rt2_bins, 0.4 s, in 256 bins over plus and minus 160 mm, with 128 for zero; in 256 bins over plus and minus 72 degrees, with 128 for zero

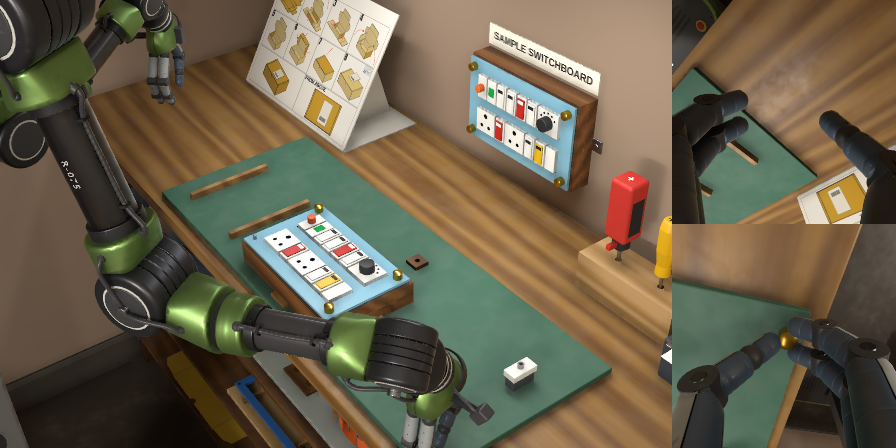R 381 -559 44, 0 0 -100, -95 -31 0, 4, tips 0 -11 145, 12 11 147, -12 10 146. L 462 385 166, 0 0 -100, 73 69 0, 56, tips 0 37 146, 12 -36 146, -12 -36 147. Base. Camera -131 -1194 1006, 42 69 -59, 83 -55 -6

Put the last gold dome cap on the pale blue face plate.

0 132 190 169 128 128 135 255 128 128 128 128 128 128 128 128 128 128 128 128 128 128 128 141 128 128 128 128 128 128 128 128 128 128 128 128
